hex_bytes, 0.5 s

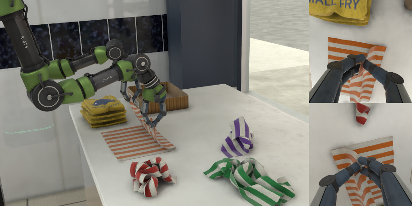R -36 523 1396, -13 99 -4, -96 -14 -23, 0, tips 0 -8 145, 12 3 146, -12 4 145. L -133 508 1655, -7 100 -3, 91 8 40, 0, tips 0 10 144, 12 1 145, -12 -2 146. Base. Camera 644, -2 30 95, 100 5 0

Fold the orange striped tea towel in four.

81893B98669A811803FFF80080080080080080080080080082E67398D800800800FFF800800800800800800800800800800800800
